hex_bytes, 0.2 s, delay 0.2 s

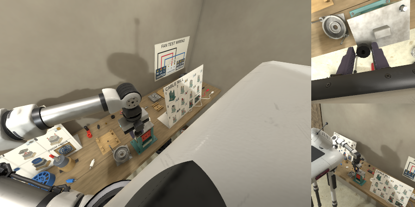R -85 431 253, 0 100 0, 79 0 61, 36. Base. Camera 608, 0 69 72, 100 0 0

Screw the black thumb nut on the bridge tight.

8008008008037FE2D6AB6800800800
